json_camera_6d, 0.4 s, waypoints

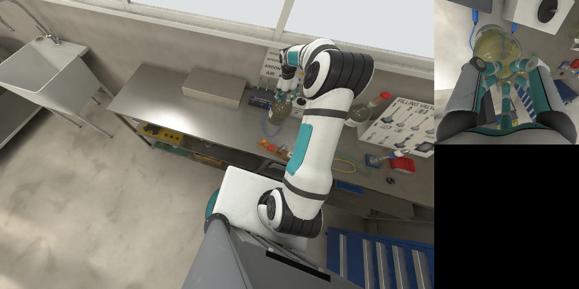R 405 -270 845, 33 50 80, 48 65 -59, 37, tips 0 -26 147, 23 -9 146, 15 22 147, -16 20 146, -25 -10 146. Base. Camera 908, 0 -40 -92
{"arm": {"position": [0.405, -0.270, 0.845], "rotation": [0.814, -0.580, 0.029, 0.481, 0.645, -0.593], "gripper": 0.037, "thumb": [0.000, -0.026, 0.147], "index": [0.023, -0.009, 0.146], "middle": [0.015, 0.022, 0.147], "ring": [-0.016, 0.020, 0.146], "little": [-0.025, -0.010, 0.146]}, "base": [0.000, 0.000, 0.000]}

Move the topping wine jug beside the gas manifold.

{"arm": {"position": [0.404, -0.262, 0.863], "rotation": [0.812, -0.583, 0.025, 0.480, 0.643, -0.597], "gripper": 0.022, "thumb": [0.000, 0.001, 0.131], "index": [-0.009, 0.003, 0.123], "middle": [-0.006, -0.008, 0.122], "ring": [0.006, -0.009, 0.122], "little": [0.008, 0.002, 0.123]}, "base": [0.000, 0.000, 0.001]}
